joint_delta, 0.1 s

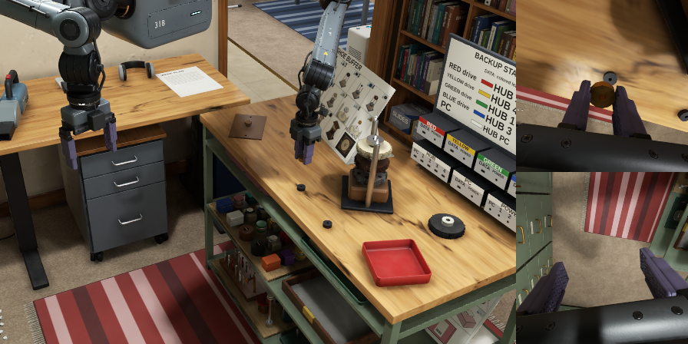R joints 16 110 -20 130 -75 12 125, 300 -463 394, 0 0 -100, 0 100 0, 94. L joints 79 43 -122 105 -53 -18 46, 375 243 109, 0 0 -100, 98 -21 0, 31. Torso joints 672. Base. Camera 1325 -1101 1099, -54 64 -54, 75 66 3

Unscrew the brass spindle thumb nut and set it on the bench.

R500499497500502497500500 L455473476496550456250469 T502
